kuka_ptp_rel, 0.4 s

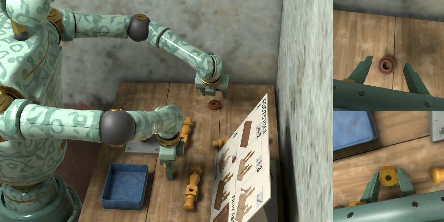R joints 104 10 -123 86 -103 68 -124, 502 -47 778, 0 1 -100, 4 100 1, 36. L joints 87 26 -91 62 93 -113 -24, 634 312 820, 8 49 -87, 98 -17 -1, 66. Torso joints 257. Base. Camera 659 -1313 1992, -10 79 -61, 100 8 -5

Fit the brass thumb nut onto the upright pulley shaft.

R: PTP_REL {A1 7.47, A2 -0.20, A3 3.38, A4 5.49, A5 3.38, A6 5.27, A7 -3.21}
R: GRIP(23.7)
L: PTP_REL {A1 -0.03, A2 -0.05, A3 0.01, A4 -0.14, A5 -0.04, A6 0.07, A7 -0.11}
